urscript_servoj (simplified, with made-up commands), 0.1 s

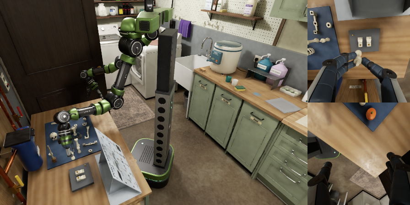R joints -25 41 38 18 -115 28, 559 40 160, 0 0 -100, 100 0 0, 126, tips 0 -75 146, 12 74 147, -12 74 147. L joints 62 21 82 -34 -85 -119, 289 723 217, 2 -3 -100, -58 81 -4, 9, tips 0 13 144, 12 -13 147, -12 -13 146. Torso joints 779. Base. Camera -373 1269 1069, 23 -80 -55, -96 -28 2
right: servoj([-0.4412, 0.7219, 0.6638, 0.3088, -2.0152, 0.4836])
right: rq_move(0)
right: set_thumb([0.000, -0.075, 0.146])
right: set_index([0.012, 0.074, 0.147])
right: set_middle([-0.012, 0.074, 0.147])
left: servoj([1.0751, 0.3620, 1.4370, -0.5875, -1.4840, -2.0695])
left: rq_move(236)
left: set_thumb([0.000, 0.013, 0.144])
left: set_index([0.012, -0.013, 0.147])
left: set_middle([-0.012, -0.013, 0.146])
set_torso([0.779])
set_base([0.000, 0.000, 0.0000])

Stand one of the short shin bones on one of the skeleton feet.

right: servoj([-0.4409, 0.7226, 0.6622, 0.3084, -2.0148, 0.4830])
left: servoj([1.1494, 0.4321, 1.1433, -0.6123, -1.3053, -1.9357])
left: rq_move(255)
left: set_thumb([0.000, -0.007, 0.135])
left: set_index([0.012, 0.007, 0.138])
left: set_middle([-0.012, 0.003, 0.139])
set_base([0.000, 0.000, 0.0002])
